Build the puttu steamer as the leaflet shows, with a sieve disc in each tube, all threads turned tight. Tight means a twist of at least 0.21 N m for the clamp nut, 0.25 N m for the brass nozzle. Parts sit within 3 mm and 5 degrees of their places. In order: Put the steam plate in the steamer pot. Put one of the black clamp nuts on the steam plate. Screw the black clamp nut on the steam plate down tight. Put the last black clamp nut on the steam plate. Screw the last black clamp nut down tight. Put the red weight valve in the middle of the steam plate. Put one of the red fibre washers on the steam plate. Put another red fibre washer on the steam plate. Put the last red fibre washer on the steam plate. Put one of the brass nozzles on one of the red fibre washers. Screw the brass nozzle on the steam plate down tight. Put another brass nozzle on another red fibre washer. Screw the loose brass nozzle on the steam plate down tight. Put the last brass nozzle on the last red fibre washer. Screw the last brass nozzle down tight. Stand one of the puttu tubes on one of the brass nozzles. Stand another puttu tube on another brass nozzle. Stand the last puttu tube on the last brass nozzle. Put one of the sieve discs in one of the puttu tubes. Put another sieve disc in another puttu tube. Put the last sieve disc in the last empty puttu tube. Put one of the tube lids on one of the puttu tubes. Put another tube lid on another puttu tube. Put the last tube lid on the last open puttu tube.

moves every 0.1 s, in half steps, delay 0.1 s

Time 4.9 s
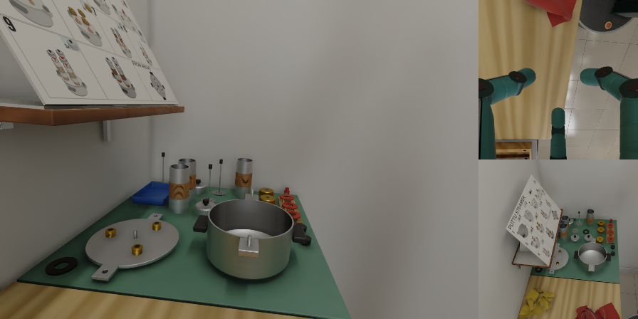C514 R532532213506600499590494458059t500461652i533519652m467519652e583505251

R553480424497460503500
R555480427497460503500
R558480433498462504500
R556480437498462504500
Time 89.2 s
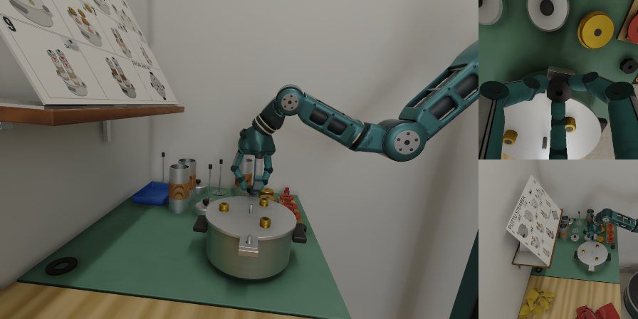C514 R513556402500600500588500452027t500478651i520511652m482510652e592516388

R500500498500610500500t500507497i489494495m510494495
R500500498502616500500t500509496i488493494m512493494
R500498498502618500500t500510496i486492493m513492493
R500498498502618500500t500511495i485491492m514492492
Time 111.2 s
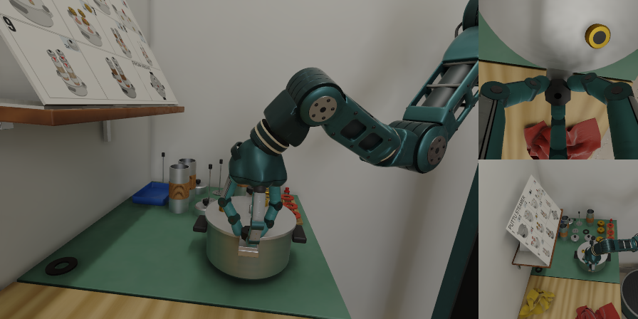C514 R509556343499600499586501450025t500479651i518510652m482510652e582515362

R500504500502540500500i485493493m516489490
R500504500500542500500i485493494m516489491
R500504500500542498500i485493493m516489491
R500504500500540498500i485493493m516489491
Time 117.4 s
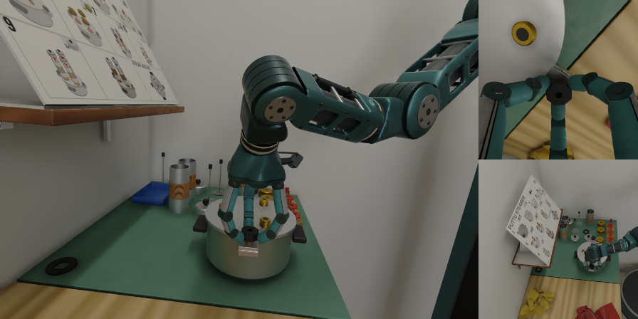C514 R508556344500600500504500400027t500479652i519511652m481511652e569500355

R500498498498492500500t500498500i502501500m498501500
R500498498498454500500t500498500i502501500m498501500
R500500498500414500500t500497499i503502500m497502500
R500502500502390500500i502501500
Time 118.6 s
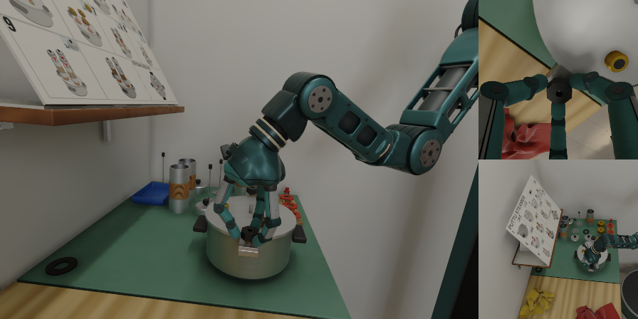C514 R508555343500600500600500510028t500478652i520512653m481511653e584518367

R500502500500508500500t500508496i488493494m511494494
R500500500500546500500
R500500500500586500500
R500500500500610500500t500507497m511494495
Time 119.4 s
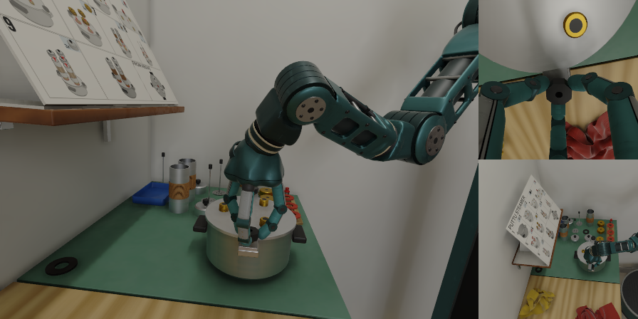C514 R508556343500600499553499415025t500479651i519511652m482510652e576509358

R500498498502610500500
R500498498502572500500
hold
hold
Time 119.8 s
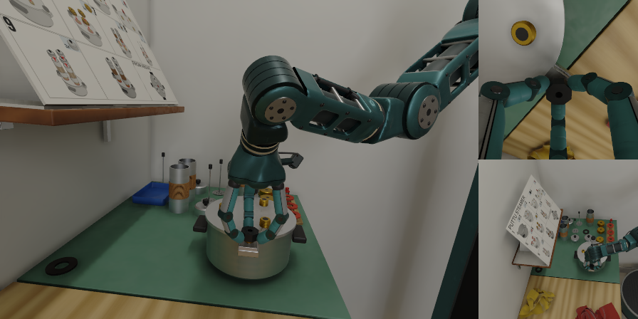C514 R508556343500600501504501400025t500479651i519511652m482510652e569500354

hold
Rt500505498i492496497m507496497
R498498498498502500500t500501500i499500500m501500500
R498498498498500500500t500499500i501500500m499500500
R500498498500490500500t500498500i501501500m499501500
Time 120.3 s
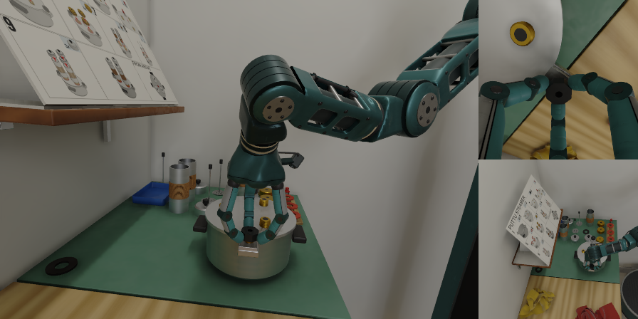C514 R508556343500600500504500400028t500478652i520512653m481511652e568500355

R500500498500454500500t500498499i501501499m498501499
R500502498500414500500t500498499i502501499m497501499
R500502500500390500500t500497499i503502499m497502500
R502500502500386500500t500498500i502501500
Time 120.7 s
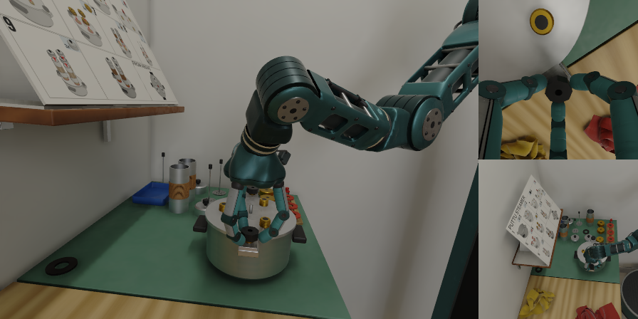C514 R508556343500600500552499415033t500475651i522513652m479512651e575508357

R503500504500384500500t500498501i502501501m497501501
R500500502500386500500t500500501i499499501m500500501
R500500502500386502500t500503501i497498501m503498501
R500500502498394502500i496498500
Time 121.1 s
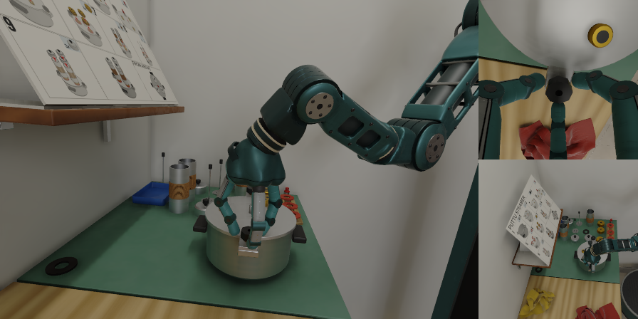C514 R508556343501600500598499479035t500474652i523513653m478513652e583517364

R500500502498430500500t500504500i495497500m504498500
R498500502500470500500t500505500i499499500m503498500
Rt500503499i495497498m504498498
R500502500500508500500t500505497i491495495m509495495
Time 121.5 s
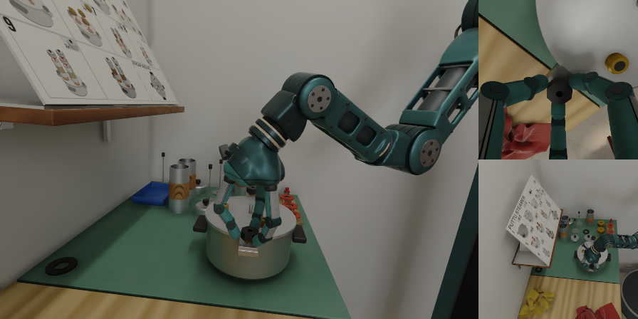C514 R508556343500600500599500511028t500479652i520512653m481511653e584518367

R502502500500548500500t500505497i490494495m510494495
R502500500500588500500t500506497i489494495m511494495
R500500500500610500500t500507497i489494495m511494495
R500500498500616500500t500508497i488493494m513493494
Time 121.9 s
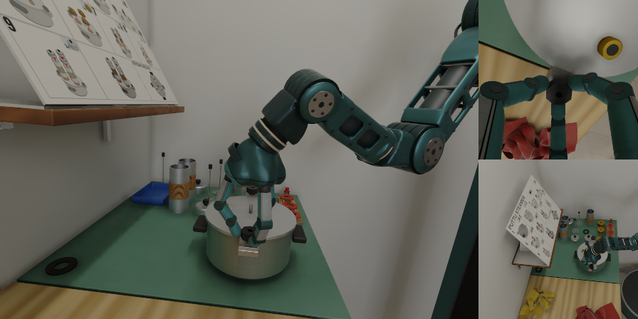C514 R508556343500600500592500462026t500479651i519511652m482511652e582516363

R500498498502616500500t500509496i486492493m514492493
R500498498502618500500t500510496i485491492m515491492
R499498496502618500500
R500498498502610500500t500507497i489493495m511493495
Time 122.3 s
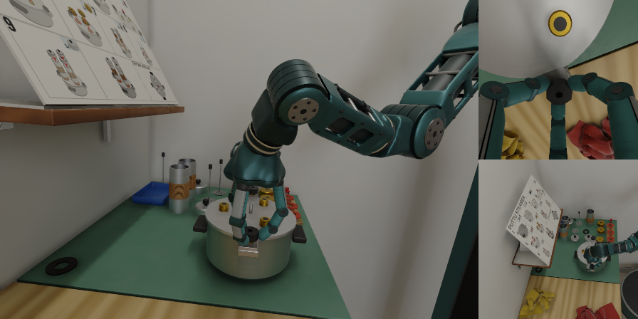C514 R508556344500600500535500406025t500479651i519511652m482510651e573506356

R500498498500572500500t500502499i496498499m504498499
R500498498500530500500t500499500i501500500m499500500
Rt500499500i501501500m499501500
R500498498500492500500t500498500i502501500m498501500
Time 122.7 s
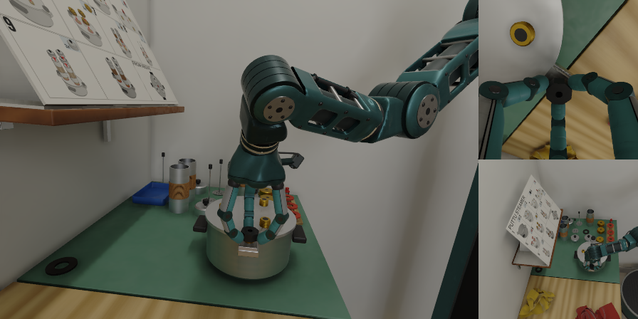C514 R508556343500600500504500400029t500478651i520512652m481511652e569500355

R500500498500454500500t500498500i502501500m498501500
R500500498500414500500t500497500i502501500m497502500
R500500500500390500500m498501500
R500500502500386500500i502501500m497501500
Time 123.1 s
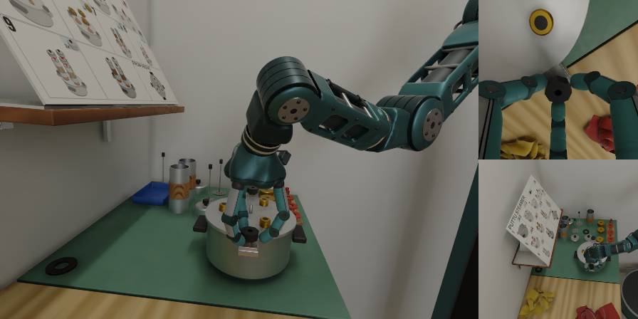C514 R508556343500600499552499415034t500474652i522513652m478513652e575508357

R501500504500386500500t500499500i502501500
R500500502500386500500t500501501i498499500m502499500
R500500502500384502500t500503501i496498500m504498500
R500500502500392502500
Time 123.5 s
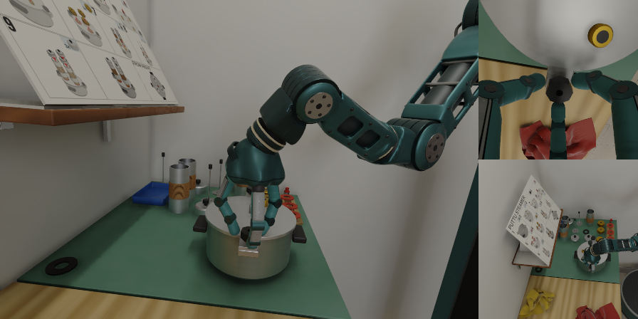C514 R508556343501600500598499479034t500475652i522513652m479512652e583517364

R500500502498430502500t500505500i499499500m504498500
R500500500498472500500t500501499i498499499m501499499
Rt500505498i493496497m506496497
R500502500500508500500t500507496i488493494m510494494
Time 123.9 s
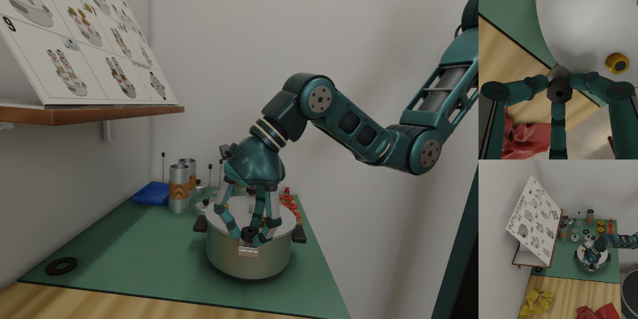C514 R508556343500600500599500511028t500478652i520512652m481511652e584518367

R500502500500546500500t500504498i493496497m505497497
R502500500500588498500t500504498i492496497m507496497
R500500500500610498500t500505498i491495496m508495497
R500500498502616500500t500507497i490494495m510494496
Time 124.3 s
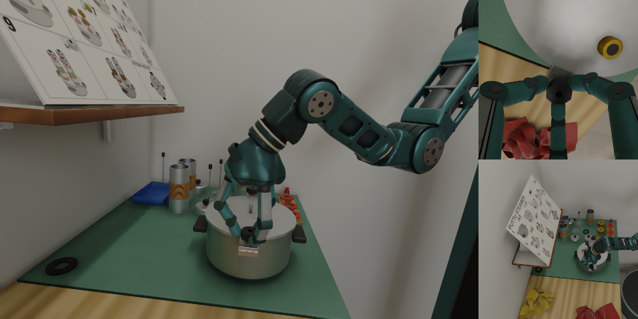C514 R508556343501600499592499462026t500479651i519511652m482511651e582516363

R502500498502616500500t500508497i488493495m511493495
R500500498502616500500t500509496i486492493m512493494
R500500498502616500500t500510496m513492494
R500498498502610500500
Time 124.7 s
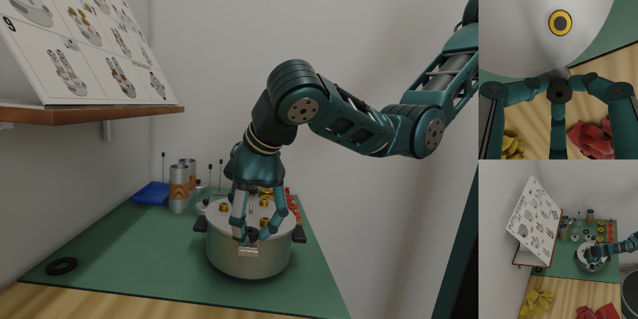C514 R508556343500600499535499406025t500479651i519511651m482510651e573506356

R500498498502572500500
hold
R500498498500506500500
hold
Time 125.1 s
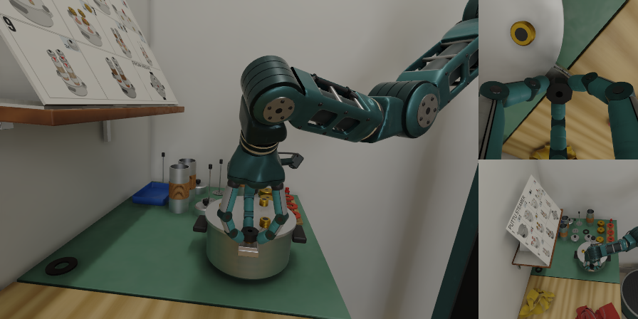C514 R508556344500600500504500400025t500479651i519511651m482510651e568500355

hold
Rt500507497i489493495m510494495
Rt500503499i496498498m503498498
Rt500499500i501500500m499500500
R500500498500492500500t500499500i501501500m499501500
R499500496500454498500t500498500i501501500m499501500
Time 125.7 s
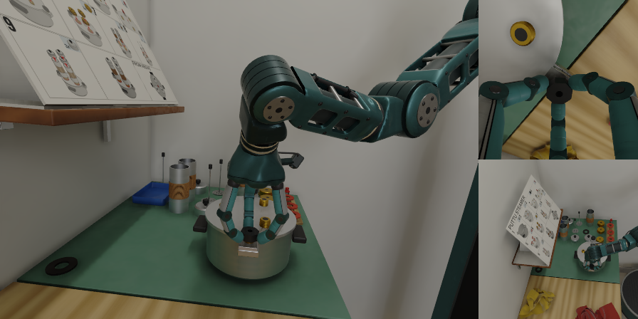C514 R508556343500600500506500400029t500477652i520512652m481511652e569500355

R500500498500414498500t500498500i502501500m498501500
R502500500500390500500t500498500i502501500m497502500
R502500502500386502500m498501500
R503500504500384502500m497501500
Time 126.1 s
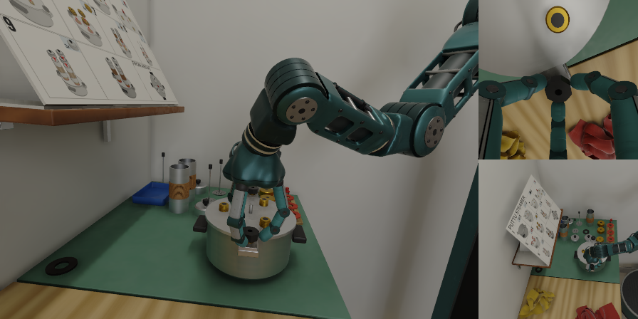C514 R508556343501600500568500427034t500475652i522513652m479512651e578511359

R501500504500384500500t500501501i499499501m501500501
R500502502500386500500t500503501i497498501m502499501
R498500502500394500500t500504501
R498500502498430500500t500505500i495497500m504498500
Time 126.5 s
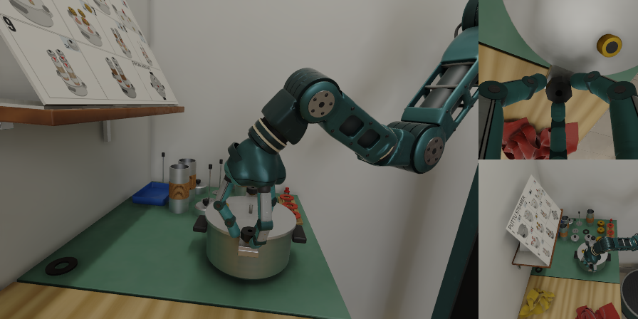C514 R508556343501600501600499498031t500477653i521512653m480512652e584518366

R500500500498472500500t500503499i495497498m503498499
R502502500t500506497i490494495m509495496
R502502500500508500500t500507496i490494494m510494495
R502502500500546500500i491495495m509495495
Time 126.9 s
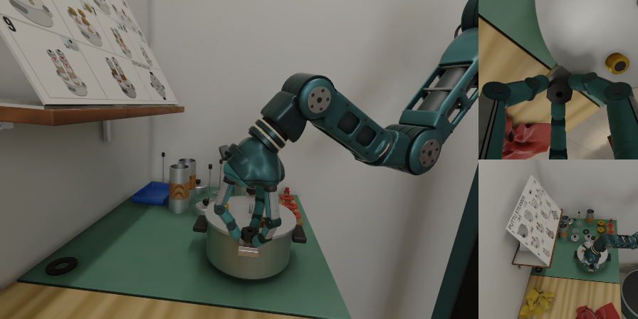C514 R508556343500600500600500508026t500479652i519511652m481511652e584518367

R502500500500586500500i490495495m509495495
R500500500500610500500t500508497i490494495m510494495
R500500498502616500500t500509496i488493494m512493494
R502498498502618500500t500510495i486492493m513492493
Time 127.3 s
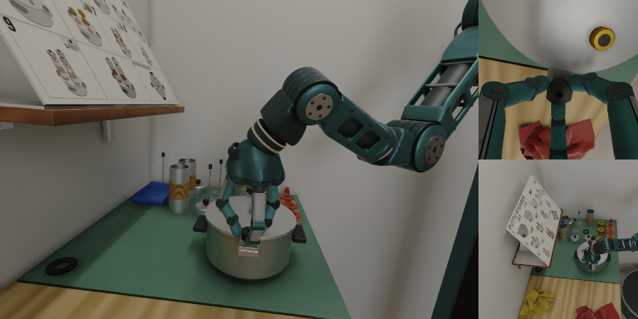C514 R508556343500600499583499444026t500479652i519511652m482511651e581514361

R500498498502616500500t500511495m514492493
R500498498502616500500
R500498498502610500500t500508497i489494495m510494495
R500498498502574500500t500503499i496498499m503498499
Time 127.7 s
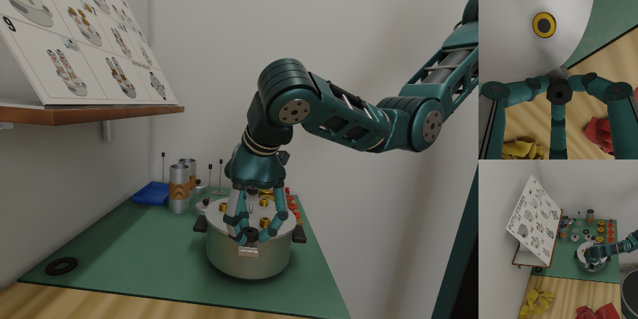C514 R508556344500600500517500402025t500480651i519511652m482510651e570503355

R499498496500532500500t500499500i501500500m499500500
R499498496500506500500t500499500m499501500
R500498498500490500500t500498500i501501500m498501500
R500500498500452500500t500498500i502501500m498501500
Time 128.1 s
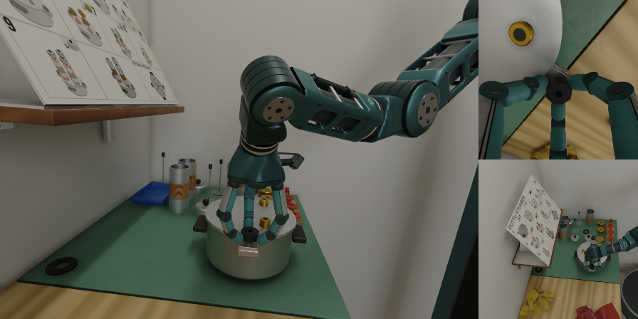C514 R508556343500600500506500400030t500477652i520512652m481511651e569500355

R500500498500414500500t500497499i503502499m497502500
R500500500500392500500m498501500
R500498502500386500500t500498500i502501500m498501500
R501500504500384500500i502501501m498501501
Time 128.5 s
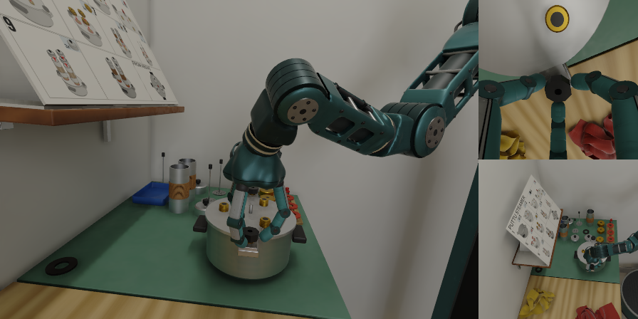C514 R508556343501600500568499427035t500474651i523513651m478513651e578511359

R501500504500384500500t500500501i499500501m501500501
R500502502500386500500t500503501i497498501m503498501
R500500502500394502500i496498500
R500500502498430502500t500505500i496497500m504497500
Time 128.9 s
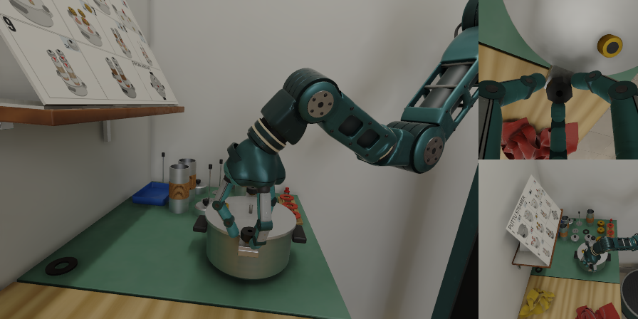C514 R508556343500600501600500498032t500476653i522512653m479512653e584518366

Rt500501499i498499499m502499499
Rt500504498i494496497m506497497
R500502500500508500500t500508497i489494495m511494495
R500502500500546498500t500509497i488493495m512493495
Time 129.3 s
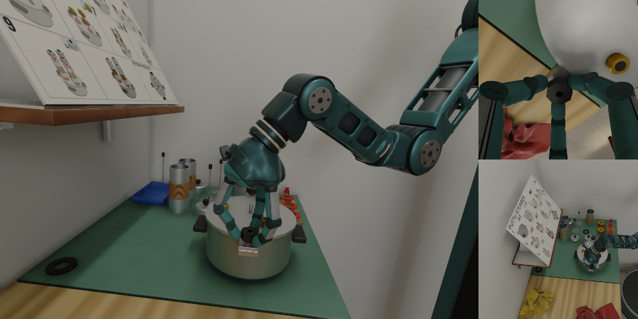C514 R508556343500600500600500509027t500479651i519511652m481511652e585519367

R500500500500586498500t500507497
R500500500500610500500
R502500500502616500500t500508497i488493494m512493494
R500500498502616500500t500509496i486492493m514492493
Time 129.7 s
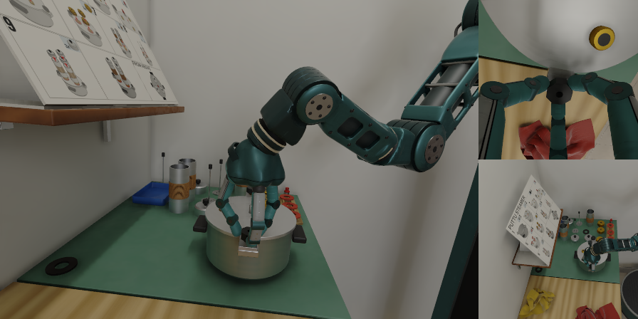C514 R508556343500600499582499443026t500479651i519511652m482510652e581514361

R500500498502616500500t500511496i485491492m515491492
R500500498502616500500
R500500498502608500500
R500498498500570500500
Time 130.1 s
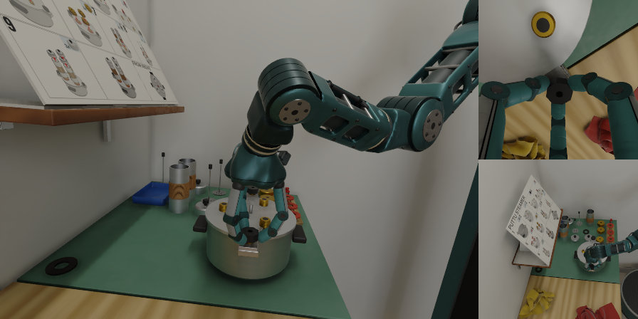C514 R508556344500600500517500401025t500480652i519511652m483510652e570502355

R500498498500528498500
hold
hold
Rt500508496i488493494m511494494
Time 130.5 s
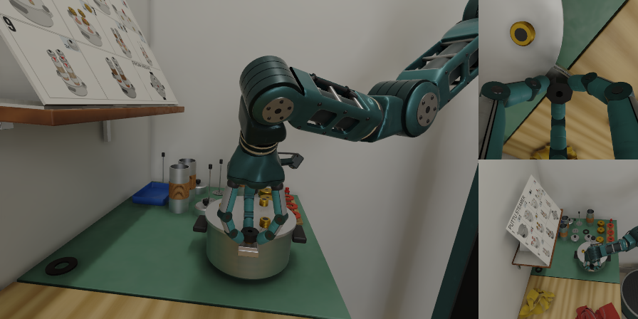C514 R508556344500600500504500400025t500479652i519511652m482510652e568500354

Rt500503499i496498498m504498498
Rt500499500i501500500m499500500
R500500498500492500500t500499500i501501500m499501500
R500500498498454500500t500498500i501501500m498501500
R502502498498414500500t500498500i502501500m498501500
R502500500500392500500t500496500i503502500m496502500
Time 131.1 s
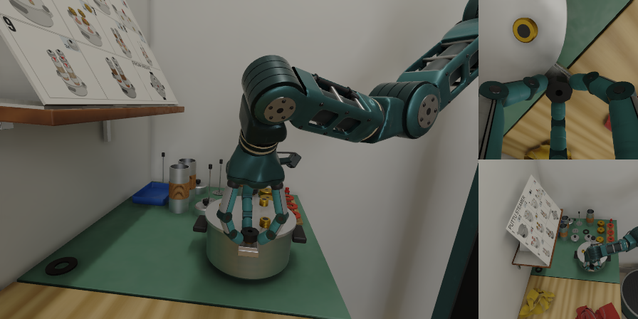C514 R508556343500600499525499403030t500477652i521512652m481511652e573505356

R502500502500386502500
R500500502500384502500
R501502504500386500500t500503500i498499500m502499500
R500500502500386500500t500504500i496498500m503498500
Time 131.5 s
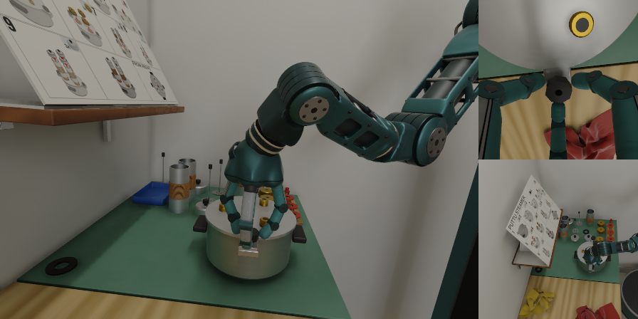C514 R508556343500600500587500451037t500473652i524514652m478513652e582515362

R500500502500394500500t500504500
R500500502500430502500t500504500i496498500m503498500
Rt500502499i497498498m502499499
Rt500506498i491495496m508495497
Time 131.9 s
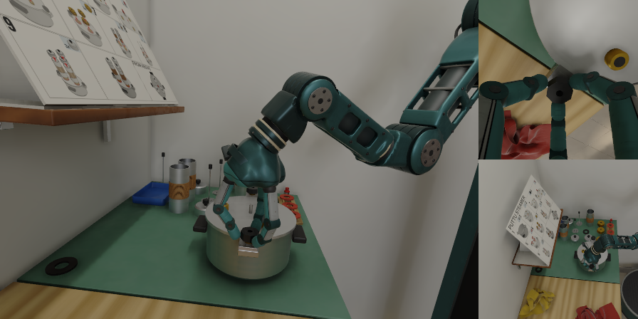C514 R508556343500600501600500509029t500478652i520512653m481511652e585519367

R500502500498508498500t500508497i489494495m511494495
R500500500500546498500
R500500500500586500500t500507497
R500500500500610500500
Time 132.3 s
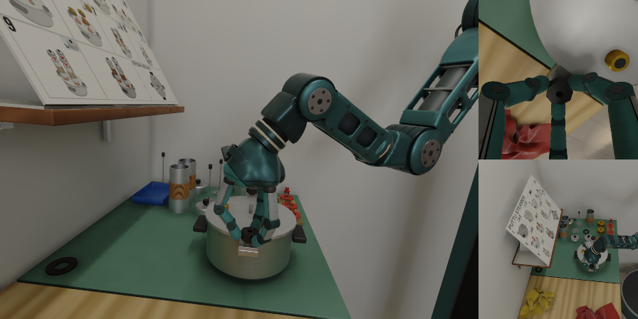C514 R508556343501600500599499489026t500479652i519511652m482510652e583517365

R500500500500614500500t500509496i488493494m511493494
R500500498502616500500t500510496i487492494m513492494
R500500498502616500500t500511495i485491492m514492492
R500500498502616500500m514492493
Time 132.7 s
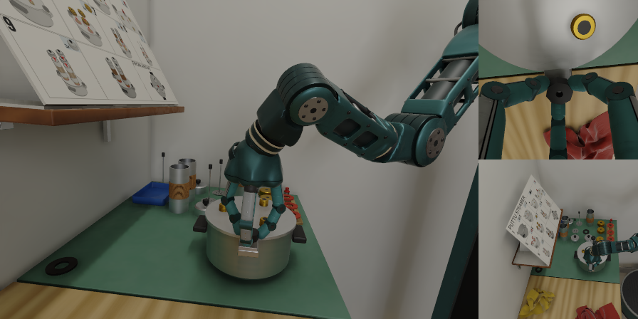C514 R508556343500600499561500421025t500480651i519511652m482510651e576509358

R500498498502608500500t500508497i489493495m510494495
R500498498502570500500t500503499i496498499m504498499
R500498498500528498500t500499500i501500500m499500500
Rt500499500i501501500m499501500
